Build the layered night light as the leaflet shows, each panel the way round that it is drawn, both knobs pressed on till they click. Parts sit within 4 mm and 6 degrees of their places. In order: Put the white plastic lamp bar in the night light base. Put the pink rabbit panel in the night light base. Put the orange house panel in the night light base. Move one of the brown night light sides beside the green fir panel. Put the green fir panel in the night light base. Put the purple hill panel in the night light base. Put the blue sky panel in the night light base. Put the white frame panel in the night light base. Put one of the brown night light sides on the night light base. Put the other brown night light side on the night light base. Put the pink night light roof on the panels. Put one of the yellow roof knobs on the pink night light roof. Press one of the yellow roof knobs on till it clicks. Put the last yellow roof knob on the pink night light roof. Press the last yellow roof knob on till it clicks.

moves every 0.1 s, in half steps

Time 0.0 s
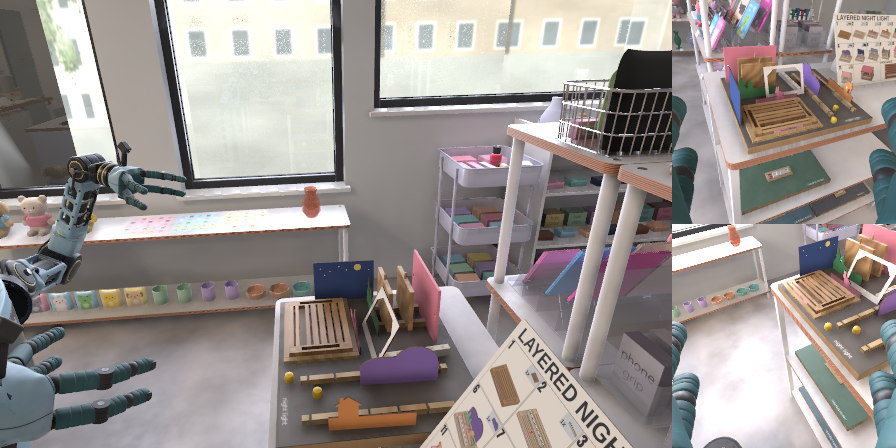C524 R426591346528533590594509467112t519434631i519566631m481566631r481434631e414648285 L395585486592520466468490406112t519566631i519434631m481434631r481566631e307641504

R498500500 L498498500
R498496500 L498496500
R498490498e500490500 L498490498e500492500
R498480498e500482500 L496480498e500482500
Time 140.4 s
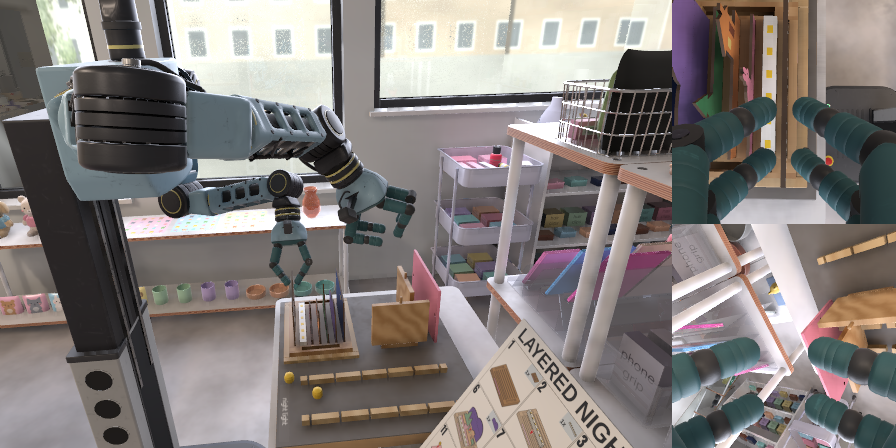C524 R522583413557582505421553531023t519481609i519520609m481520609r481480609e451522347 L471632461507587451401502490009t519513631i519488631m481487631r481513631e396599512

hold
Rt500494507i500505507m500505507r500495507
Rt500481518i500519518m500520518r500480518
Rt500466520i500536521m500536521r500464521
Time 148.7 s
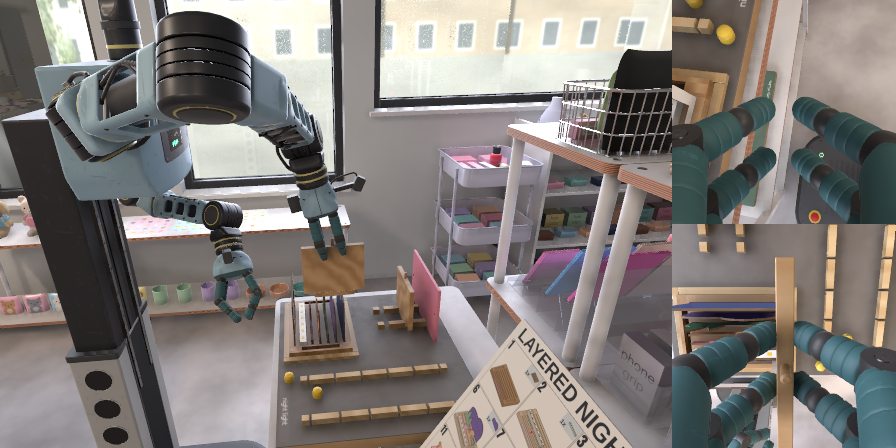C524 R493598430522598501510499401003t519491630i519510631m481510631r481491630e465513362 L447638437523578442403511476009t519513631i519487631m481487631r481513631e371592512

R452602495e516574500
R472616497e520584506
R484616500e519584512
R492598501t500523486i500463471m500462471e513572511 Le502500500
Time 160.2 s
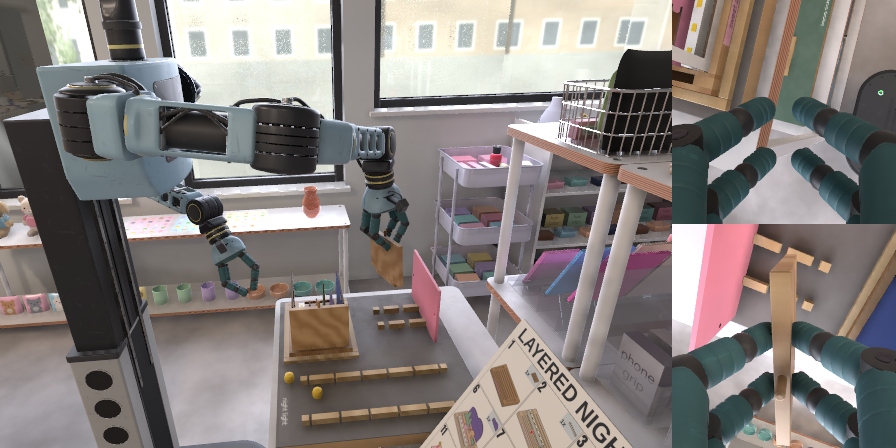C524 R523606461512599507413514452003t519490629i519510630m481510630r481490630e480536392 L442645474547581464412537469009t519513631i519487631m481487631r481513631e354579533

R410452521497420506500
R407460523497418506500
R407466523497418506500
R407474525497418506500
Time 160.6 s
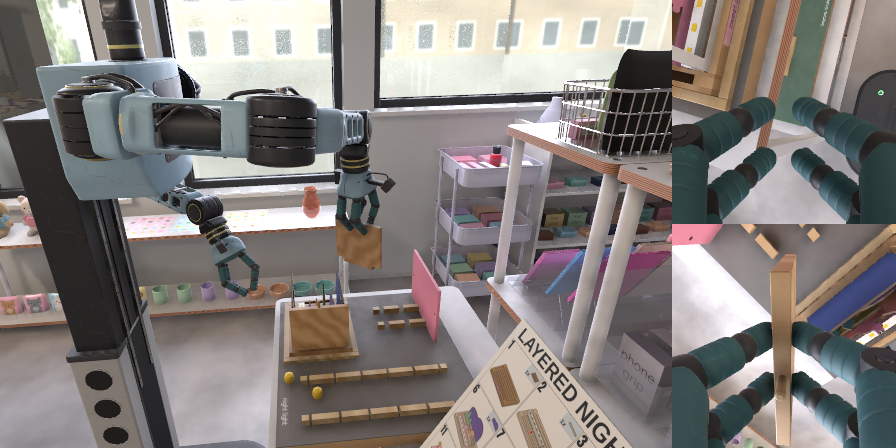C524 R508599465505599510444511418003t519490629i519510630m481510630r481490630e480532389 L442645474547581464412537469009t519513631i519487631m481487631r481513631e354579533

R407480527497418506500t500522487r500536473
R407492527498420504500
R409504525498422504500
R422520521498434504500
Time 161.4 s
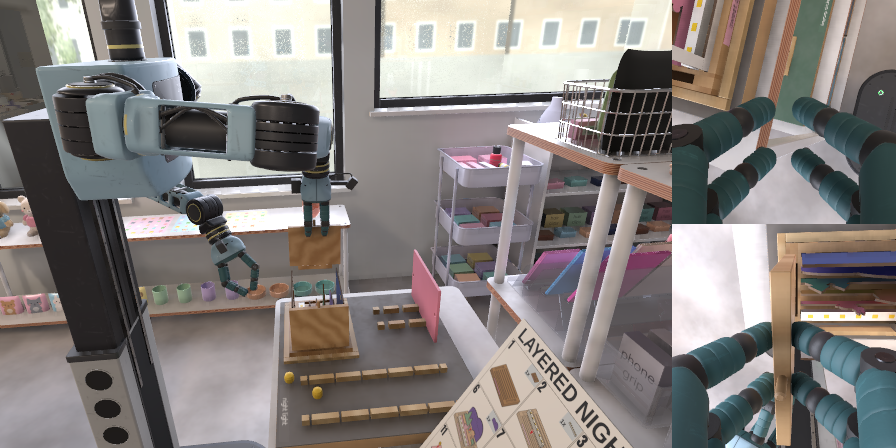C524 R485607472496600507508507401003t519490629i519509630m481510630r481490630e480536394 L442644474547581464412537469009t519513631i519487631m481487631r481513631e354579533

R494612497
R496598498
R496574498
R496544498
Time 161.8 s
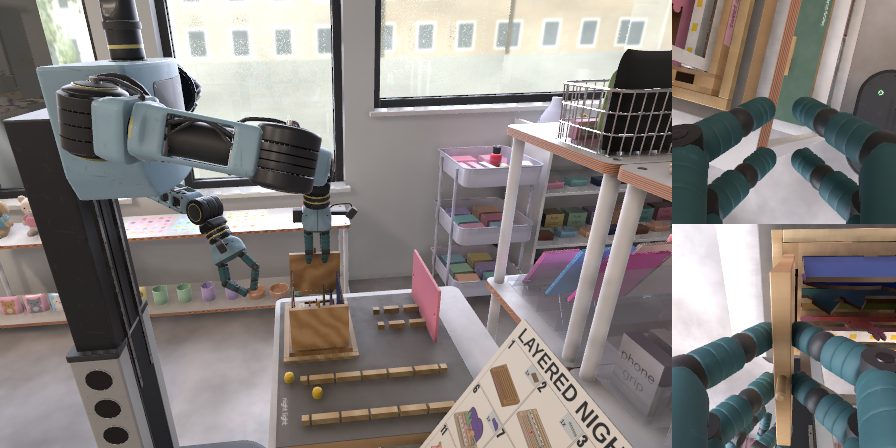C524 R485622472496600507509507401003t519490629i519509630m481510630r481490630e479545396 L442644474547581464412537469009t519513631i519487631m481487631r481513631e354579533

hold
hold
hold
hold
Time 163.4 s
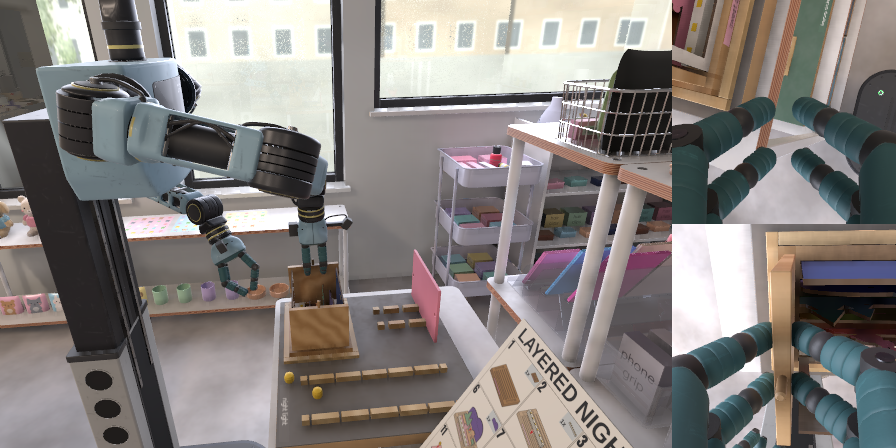C524 R484630471500600507509507401003t519490629i519509630m481510630r481490630e479546397 L442644474547581464412537469009t519513631i519487631m481487631r481513631e354579533

R506510501
hold
hold
hold
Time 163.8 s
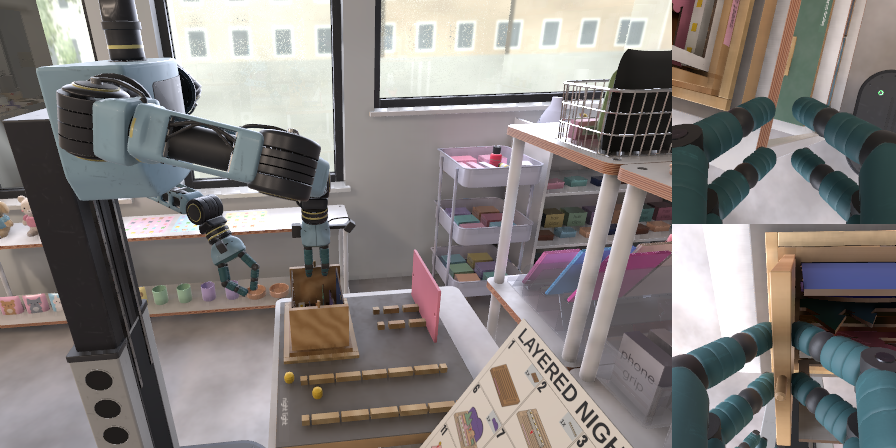C524 R485631472499600507509507401003t519490629i519509630m481510630r481490630e479547397 L442644474547581464412537469009t519513631i519487631m481487631r481513631e354579533

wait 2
Rt500512495i500480490m500479489r500521489
Rt501500500i500501500m500501500r500500501
Rt500498500i500502500m500502500r500498500
Rt500497500i500502500m500502500r500497500
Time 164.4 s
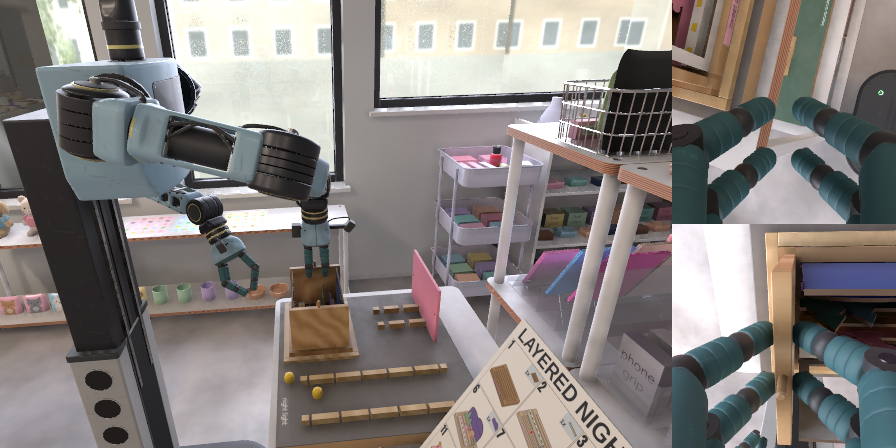C524 R485631471499600507509507401009t519488630i519512631m481513631r481488631e479547397 L442645474547581464412537469009t519513631i519487631m481487631r481513631e354579533

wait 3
Rt500501500
hold
hold
R498486498 L502488500
R498472498 L506474503
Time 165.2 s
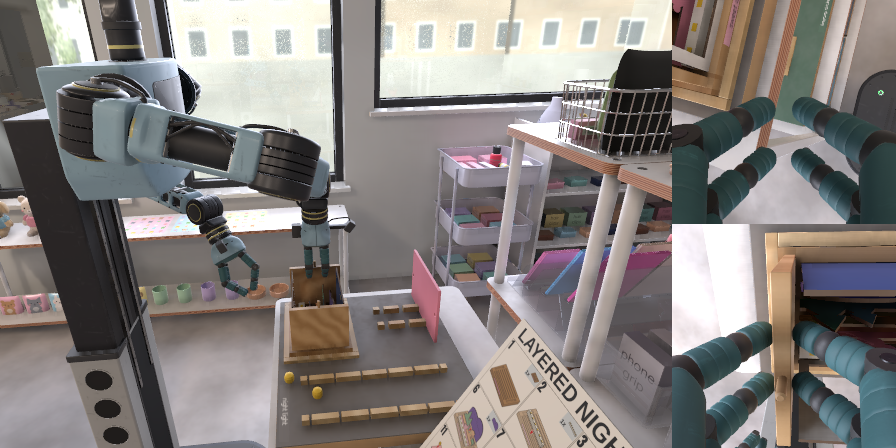C524 R485631471499600507509507401009t519487630i519513631m481513631r481487631e479547397 L442644474547581464412537469009t519513631i519487631m481487631r481513631e354579533

R498454500 L518462506502498502500
R502440500504500498500 L531454509
R510426497512496497500i500501500m500502500r500499500 L557446518502496504500
R523418494525494494500t500498500i500502500m500503500r500498500 L580440528502496504500
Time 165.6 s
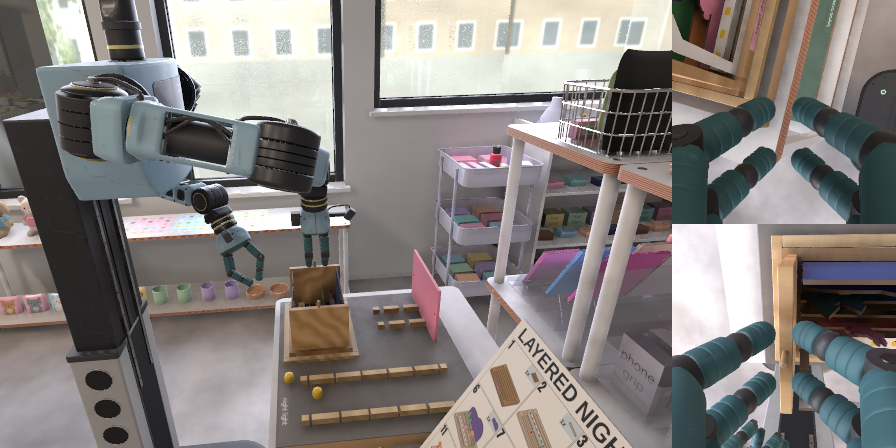C524 R485622471500600509510509401009t519487630i519513631m481513631r481487631e479543394 L447637476546581465412536469009t519513631i519487631m481487631r481513631e356581532

R531424493535490493500t500497501i500503500 L599438540503494506500
R539436492541490492500r500498500 L610438547503494506500
R541454492543488492500t500498501 L613440555503492506500
R541468492545488492500 L612442563503492508500
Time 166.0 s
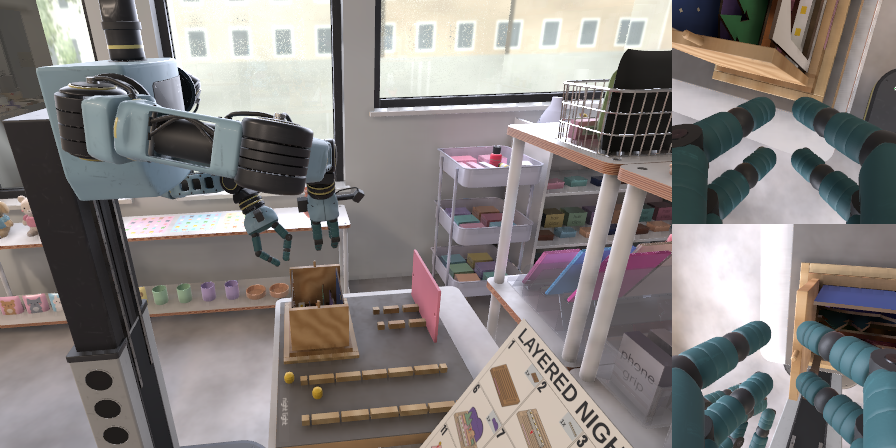C524 R491610471503595530516529406015t519485631i519516631m481516631r481485631e477540381 L465627483544584468412534466009t519513631i519487631m481487631r481513631e370591530

R541484492545488492500 L607446575505492509500
R541498492545490492500 L600448586505492511500
R535514493537492494500 L589450597505490511500
R525526494527494495500 L576454606505488511500
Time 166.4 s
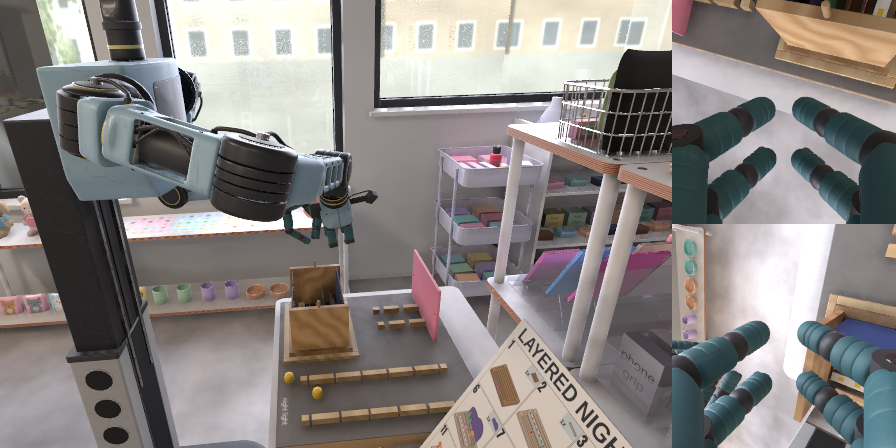C524 R498609470504585553524550417016t519484631i519516631m481516631r481484631e472544371 L482619496541587472412529463009t519513631i519487631m481487631r481513631e390598530

R513522495 L558460610505490511500
L542468607503490508500
R498504500 L524480589503492506500
R498500500502500500500 L512490567504494504500
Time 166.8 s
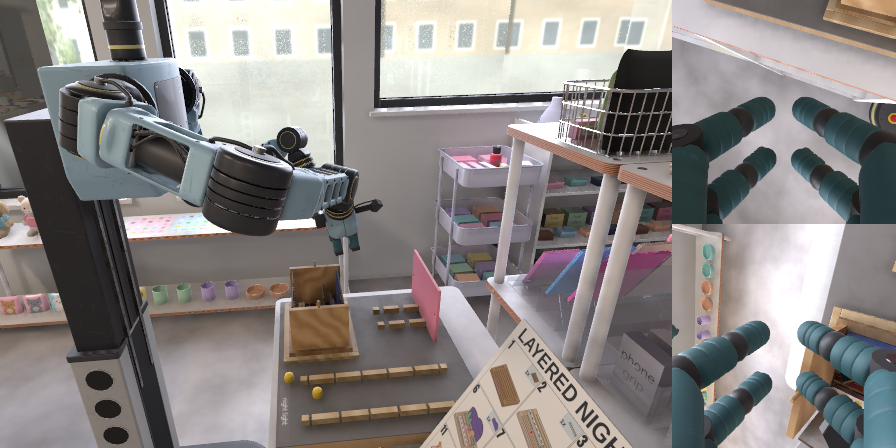C524 R500612470504582558525555420016t519484631i519516631m481516631r481484631e470546369 L490614512538589475413525459009t519513631i519487631m481487631r481513631e401598535

L502496538
L500498518502498502500
hold
R498500500
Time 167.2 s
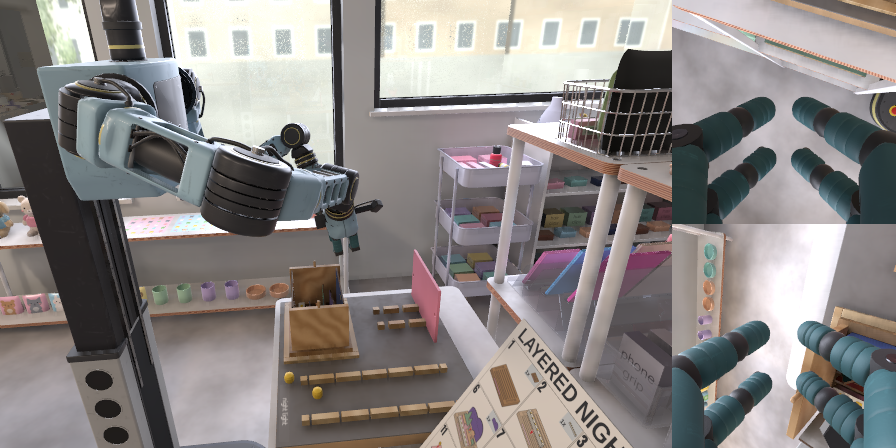C524 R500612470504581558525556421016t519484631i519516631m481516631r481484631e470547369 L491613519536590477413524457009t519513631i519487631m481487631r481513631e403597536

hold
L496500500
hold
R496498500
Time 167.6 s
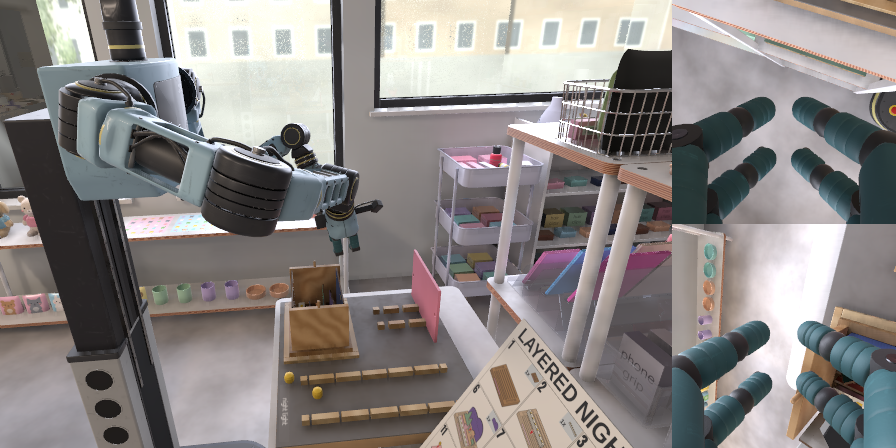C524 R500612470504581558525556421016t519484631i519516631m481516631r481484631e470547369 L491613519536590477413524457009t519513631i519487631m481487631r481513631e403597536

R496498502
hold
hold
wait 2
B499500494
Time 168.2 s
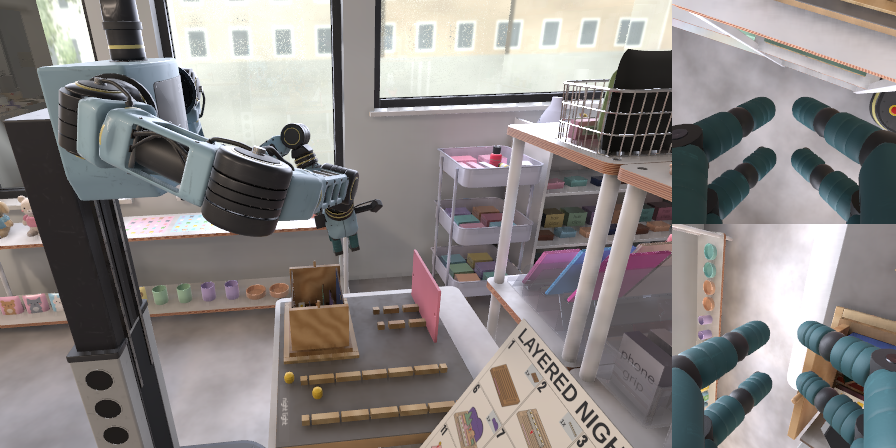C524 R500612470504581558525556421016t519484631i519516631m481516631r481484631e470547369 L491613519536590477413524457009t519513631i519487631m481487631r481513631e403597536

B498500483
R496498498 B497499470
B495499459
B494499449
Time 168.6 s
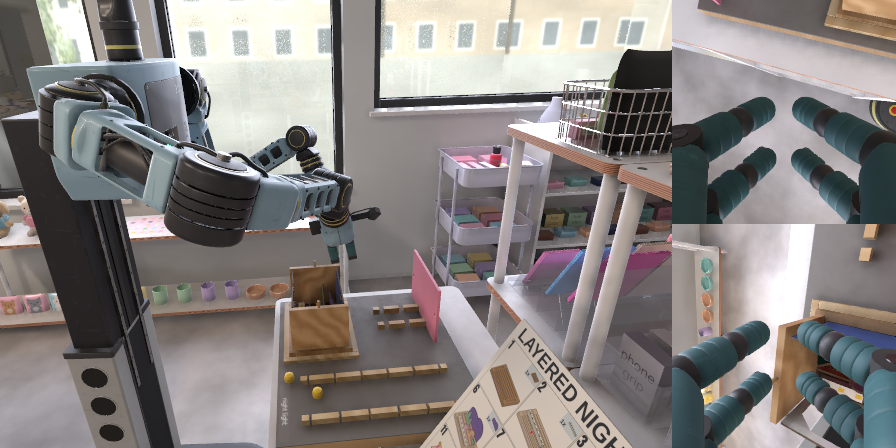C524 R499612458510581558517556419016t519484631i519516631m481516631r481484631e461547363 L495613508534590474409524466009t519513631i519487631m481487631r481513631e408597535

B493498440
B492498432
B492498427
B491499424
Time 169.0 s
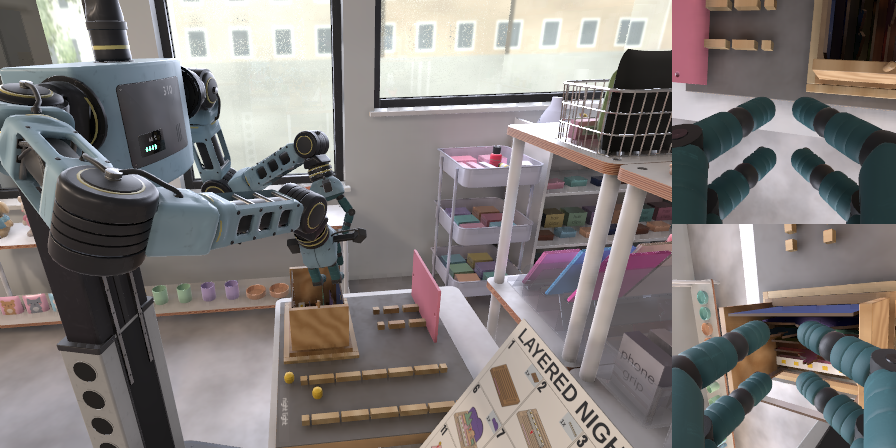C524 R493612434521581554500556417016t519484631i519516631m481516631r481484631e437547349 L499613483528590467404524486009t519513631i519487631m481487631r481513631e419597529

B491498423
B491498424
B492498427
B492499432
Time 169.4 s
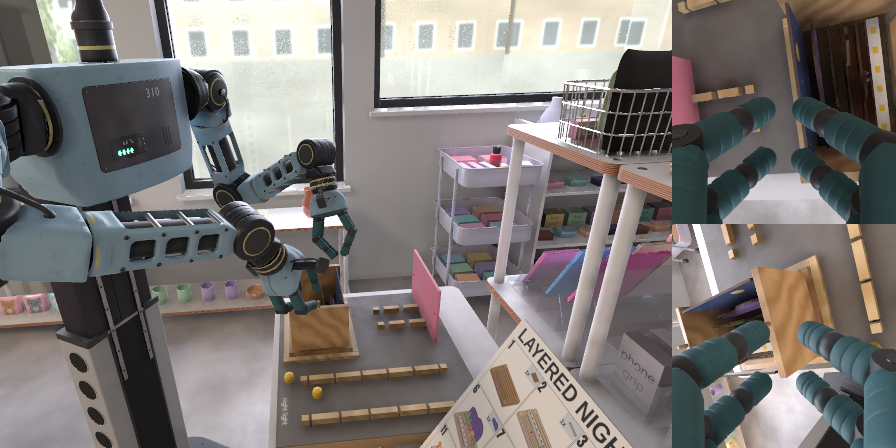C524 R481612411533581548481556419016t519484631i519516631m481516631r481484631e407547340 L498613457520590462403524508009t519513631i519487631m481487631r481513631e430597519

B493499439
B494499447
B495499457
B496499469
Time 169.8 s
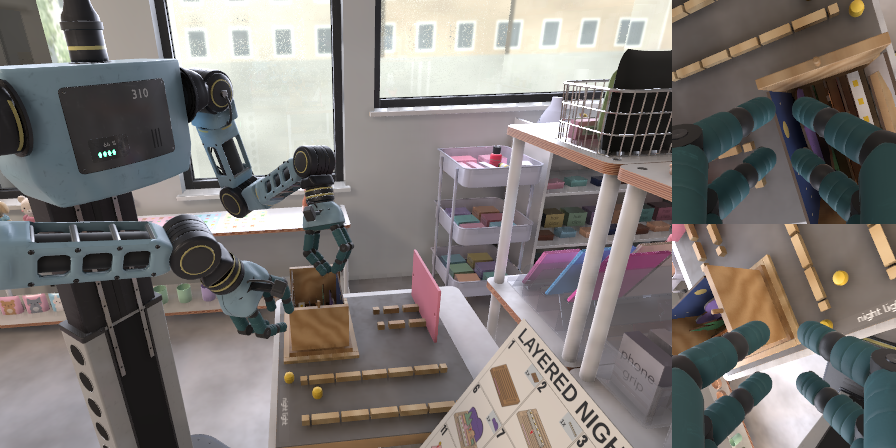C524 R470612397540581543470556423016t519484631i519516631m481516631r481484631e385547338 L494613440514590460406524522009t519513631i519487631m481487631r481513631e437597511

B498499481
hold
hold
hold
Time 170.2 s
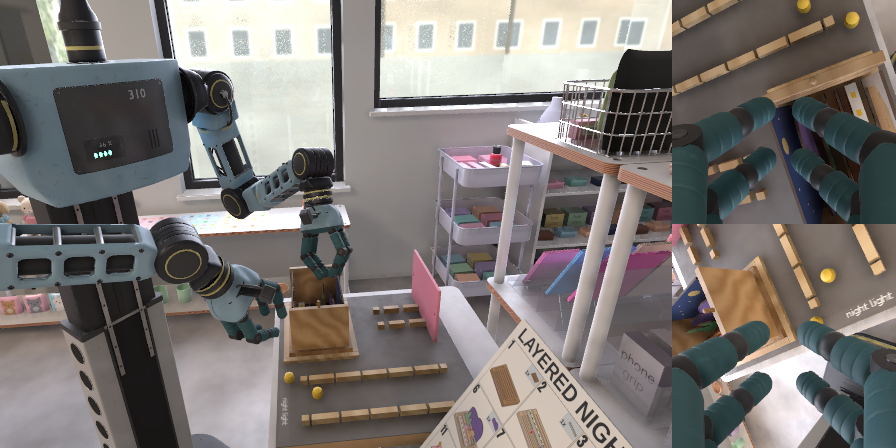C524 R468612395541581542468556423016t519484631i519516631m481516631r481484631e380547338 L493613438513590459406524524009t519513631i519487631m481487631r481513631e438597509

hold
hold
hold
hold
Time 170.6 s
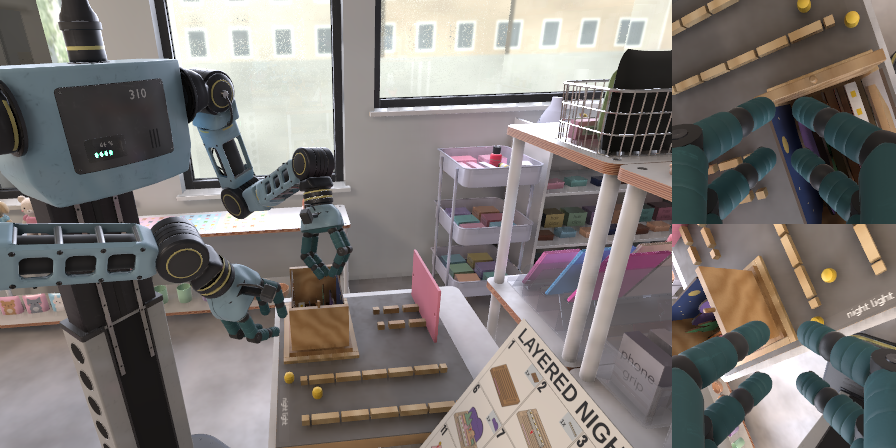C524 R468612395541581542468556423016t519484631i519516631m481516631r481484631e380547338 L493613438513590459406524524009t519513631i519487631m481487631r481513631e438597509

hold
hold
L510496505502498500500t500504500i500496501m500496500r500504501
L521492510506496503500
L538492518510492503500i500497500r500503500
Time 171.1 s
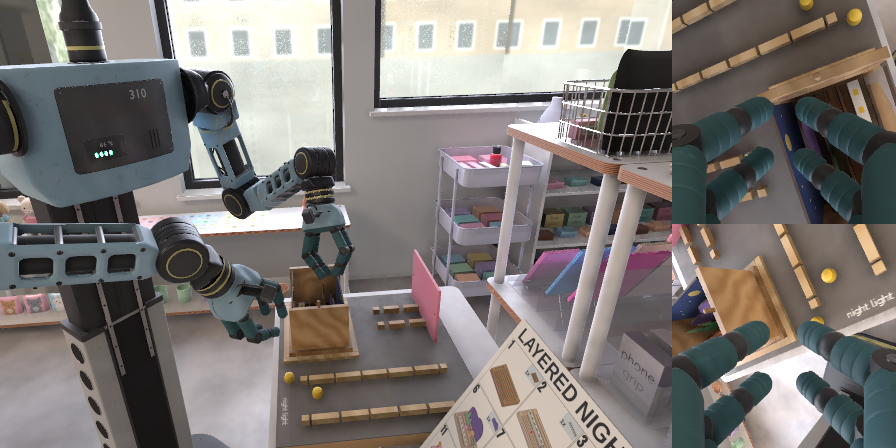C524 R468612395541581542468556423016t519484631i519516631m481516631r481484631e380547338 L494613438513591460406524524013t519514631i519486631m481486632r481514631e439597509

L556492523512488505500
L581496534518482506500
L604500542523478508500
L622504550527474511500
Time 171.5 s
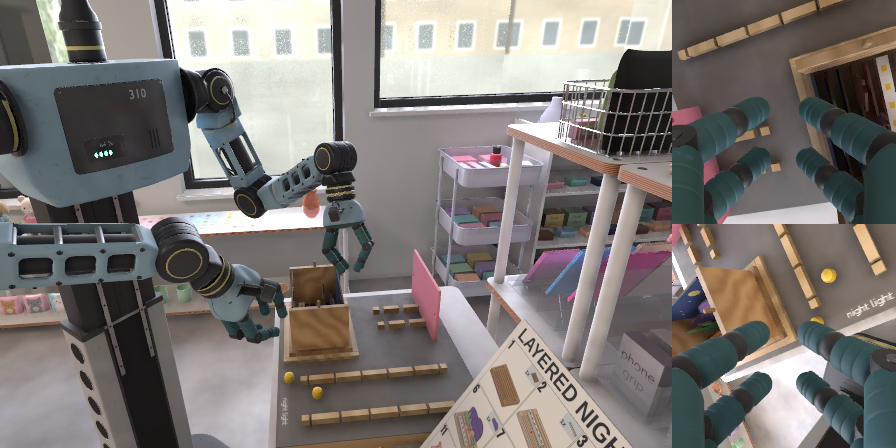C524 R468612395541581542468556423016t519484631i519516631m481516631r481484631e380547338 L507613443512595470403518517017t519516631i519484631m481483632r481516631e449595505

L632506553527472513500
L637510555529470515500
L635514555527470515500
L628518552525472514500
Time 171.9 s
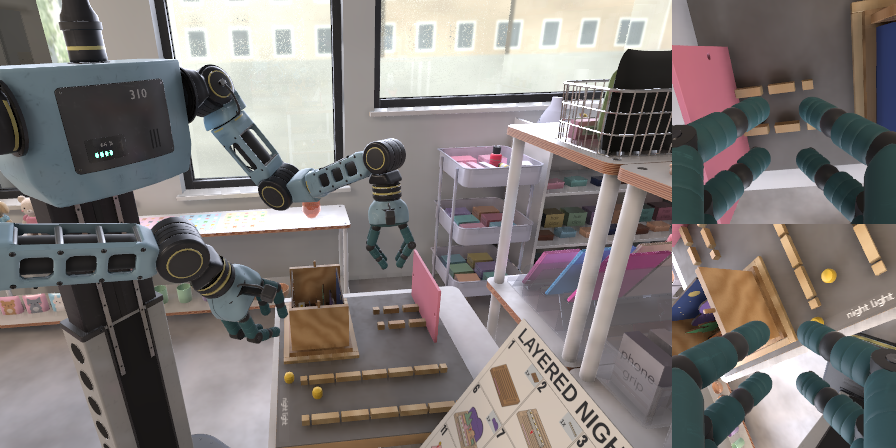C524 R469612395541581542468556423016t519484631i519516631m481516631r481484631e380547338 L527614451508599485401509505017t519516631i519484631m481483632r481516631e465587499

L614520549523476512500
L589524539519482510500
L560524528514486505500
L531518515
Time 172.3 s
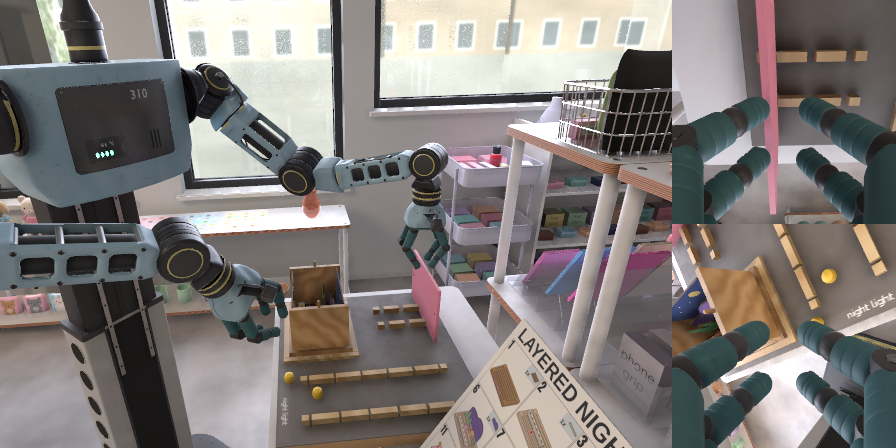C524 R469612395541581542468556423016t519484631i519516631m481516631r481484631e380547338 L546619459499600498400499492017t519516631i519484631m481483632r481516631e478576493

hold
hold
hold
hold
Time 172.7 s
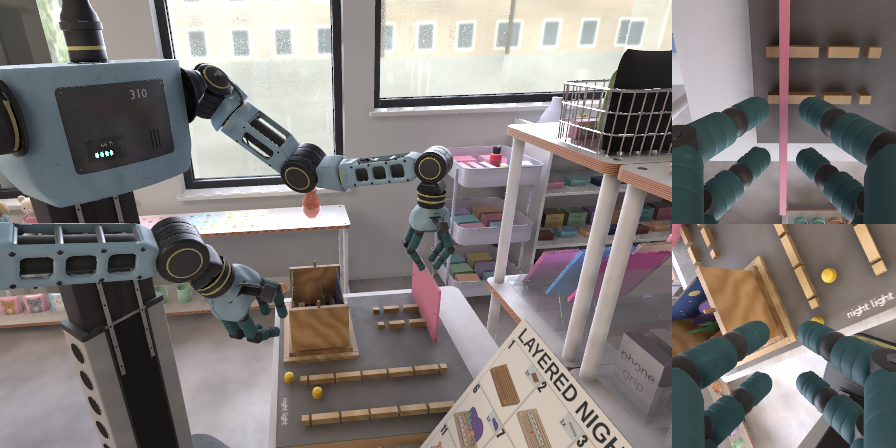C524 R468612396541581542468556423016t519484631i519516631m481516631r481484631e380547338 L548620460500600500400500490017t519516631i519484631m481483632r481516631e478574492

hold
L498510502
L498520502
L498528502
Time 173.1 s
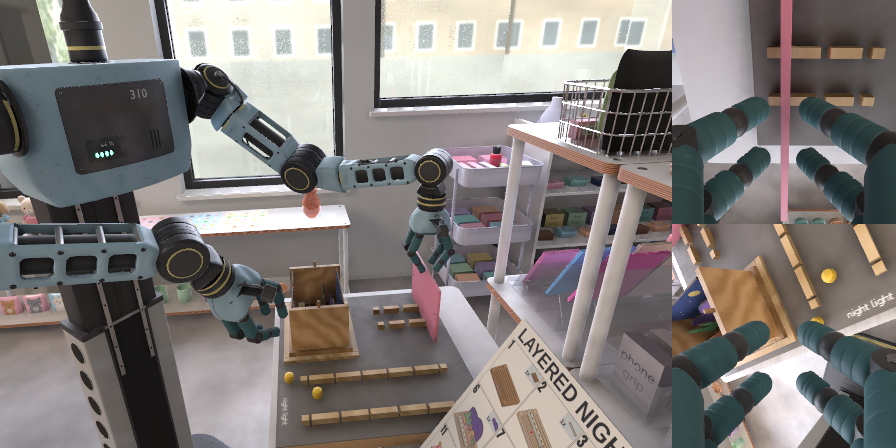C524 R469612395541581542468556423016t519484631i519516631m481516631r481484631e380547338 L548622460500600500400500490017t519516631i519484631m481483632r481516631e478575492

L496530502
L496520500
hold
L498502500
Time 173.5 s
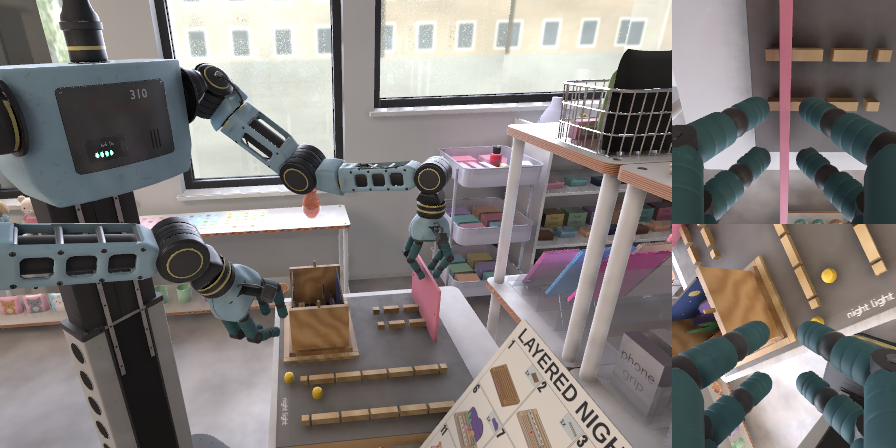C524 R469612395541581542468556423016t519484631i519516631m481516631r481484631e380547338 L548626460500600500400500490017t519516631i519484631m481483632r481516631e478575492

Lt500494499i500504500m500506499r500496500
hold
Lt500495500i500504500m500506500r500496500
Lt500496500i500504500m500505500r500496500
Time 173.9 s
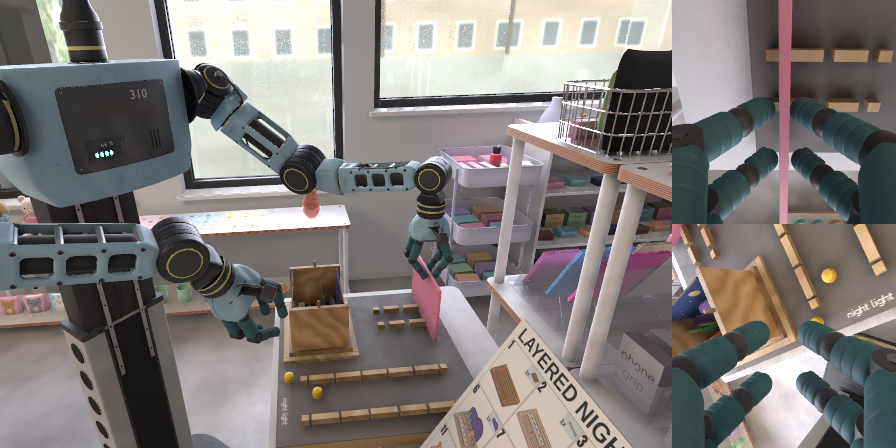C524 R468612395541581542468556423016t519484631i519516631m481516631r481484631e380547338 L548626460500600500400500490007t519511631i519487631m481489631r481512631e478575492

Lt500496500i500504500m500505500r500496500
Lt500495500i500504500m500505500r500496500
Lt500501500i500504500m500500499r500496500
Lt500495498i500507498m500508497r500494498
Lt500485492i500522488m500524487r500479488
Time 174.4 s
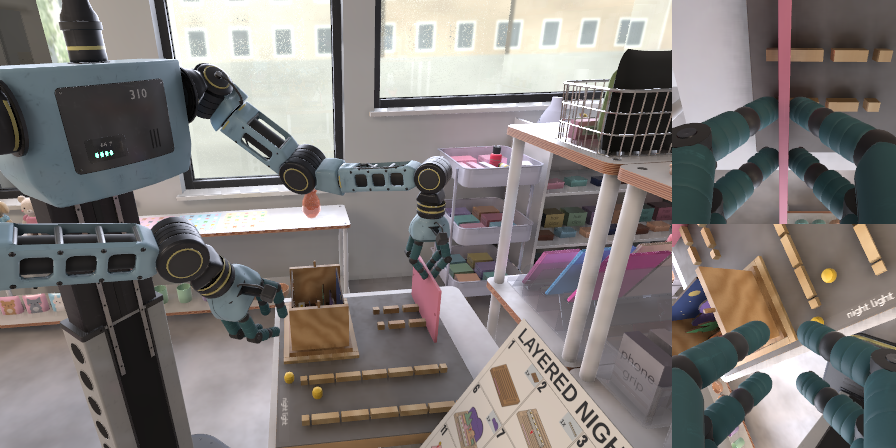C524 R468612395541581542468556423016t519484631i519516631m481516631r481484631e380547338 L548626460500600500400500490003t519509631i519490631m481490631r481509631e478575492

Lt500476485i500533476m500536475r500467476
Lt500474483i500536472m500538471r500463472
L496490502r500464473
L496484502
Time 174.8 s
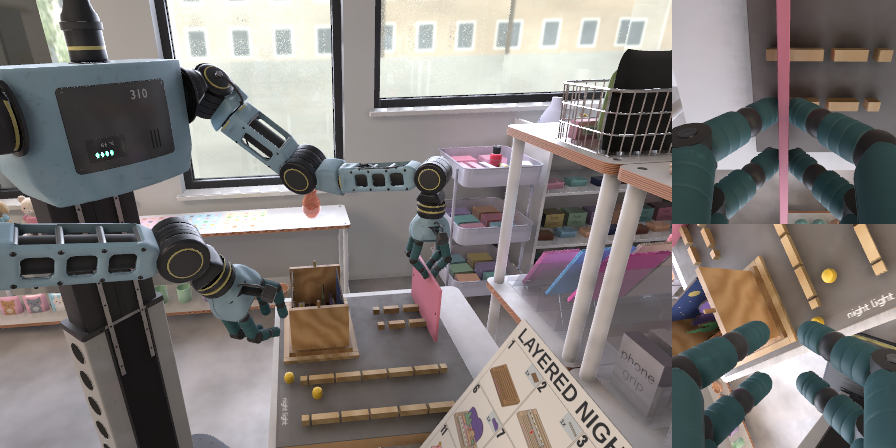C524 R469612396541581542468556423016t519484631i519516631m481516631r481484631e380547338 L548626460500600500400500490000t519507630i519492630m481492631r481508630e478575492

L496478502
L496474500
L496472500
L498472500
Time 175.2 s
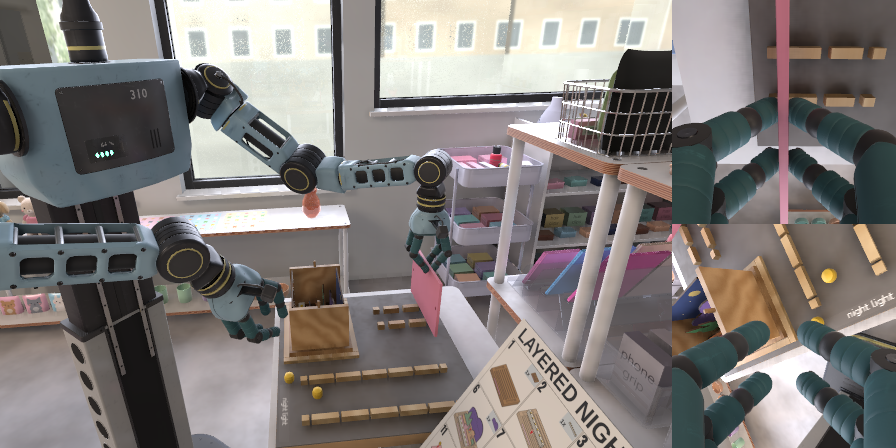C524 R469612395541581542468556423016t519484631i519516631m481516631r481484631e380547338 L548622460500600500400500490000t519507630i519492630m481492631r481508630e478575492

L498480502
hold
L496494502
hold
hold
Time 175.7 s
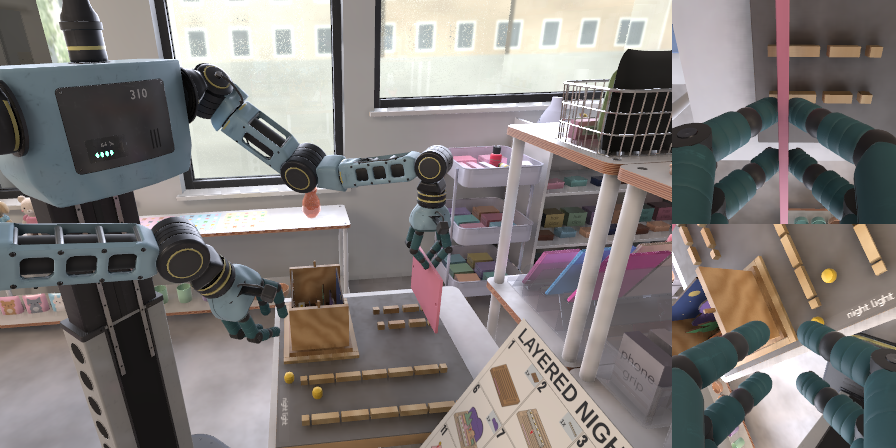C524 R469612395541581542468556423016t519484631i519516631m481516631r481484631e380547338 L548620460500600500400500490000t519507630i519492630m481492631r481508630e478574492

hold
hold
hold
L496496500
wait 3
L494484499500502500500
L494468499500506498500
L488452495501516492500
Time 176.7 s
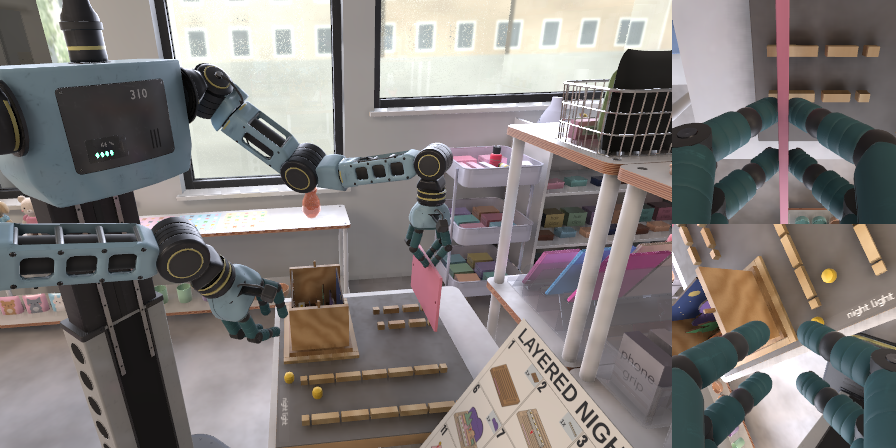C524 R469612395541581542468556423016t519484631i519516631m481516631r481484631e380547338 L548619460500600500400500491000t519507630i519492630m481492631r481508630e478574493

L483442492501526488500
L471436485504544480500t500476485i500536472
L464436480509558473500
L456444476513568469500
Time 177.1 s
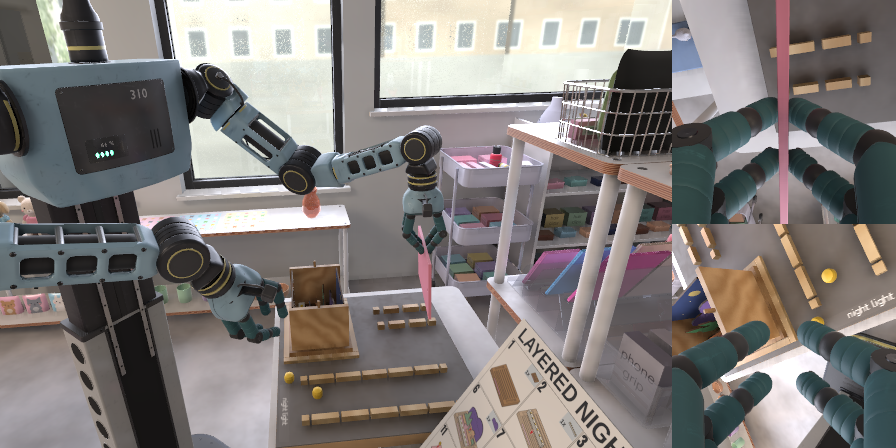C524 R469612396541581542468556423016t519484631i519516631m481516631r481484631e380547338 L545608458511599501401511513000t519507630i519492630m481492631r481508630e476577497

L452454475517572468500
L448464477521574468500
L446470479525574468500
L444476479527574468500
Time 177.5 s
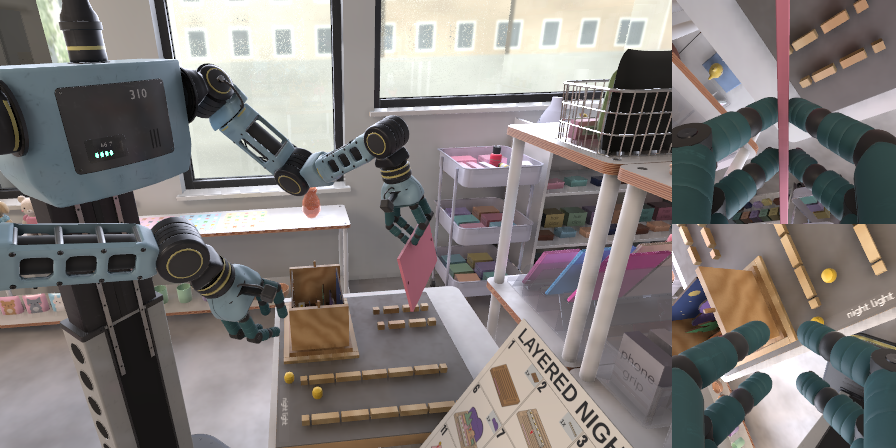C524 R468612395541581542468556423016t519484631i519516631m481516631r481484631e380547338 L537601454531595503419525553000t519507630i519492630m481492631r481508630e473580504

L442480480531572469500
L439486482535570469500
L437490484539568470500
L435494484543566470500
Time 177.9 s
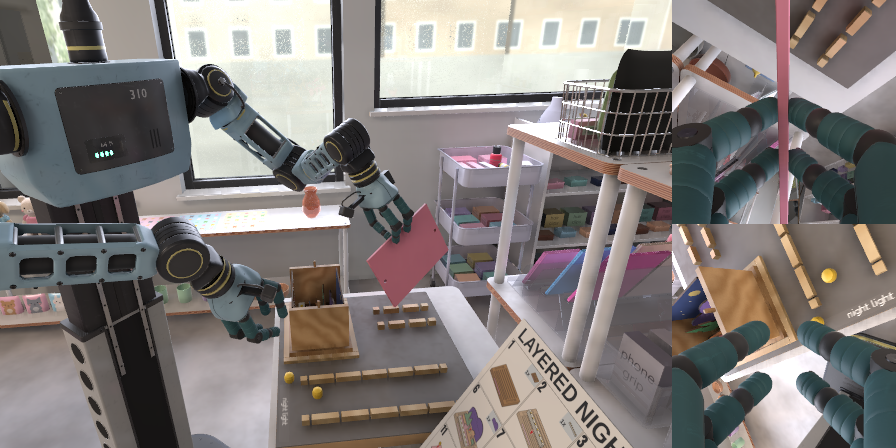C524 R468612396541581542468556423016t519484631i519516631m481516631r481484631e380547338 L528598451550587504452524584000t519507630i519492630m481492631r481508630e471580513

L433496486545564470500
L433500487549560471500
L431502489551558471500
L431506491555554471500
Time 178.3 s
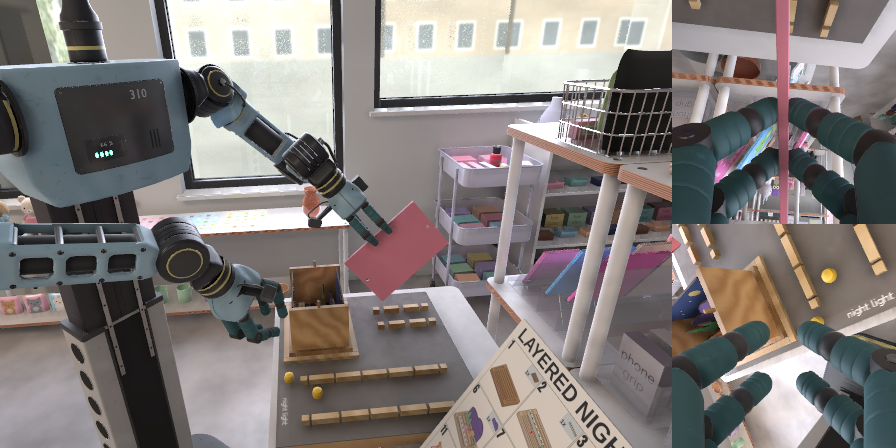C524 R468612395541581542468556423016t519484631i519516631m481516631r481484631e380547338 L519598449564576505483507598000t519507630i519492630m481492631r481508630e472578518

L428508493557552471500
L426510493559550472500
L424512495561548472500
L422514496565544470500
